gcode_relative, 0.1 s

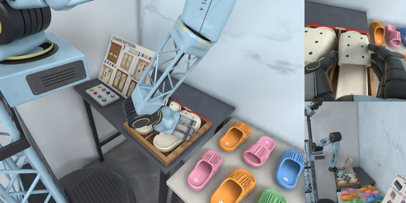R 469 -247 850, 77 -6 -64, 2 -99 11, 95, tips 0 -62 176, 30 43 178, 0 56 178, -30 55 178. Camera -1 -584 1399, 53 59 -61, 75 -67 1

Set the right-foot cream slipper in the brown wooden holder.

G91 G1 X0.1 Y-0.1 Z5.2 A0.0 B0.0 C0.0 S95.9
M100 (index) 0.0 1.0 0.0
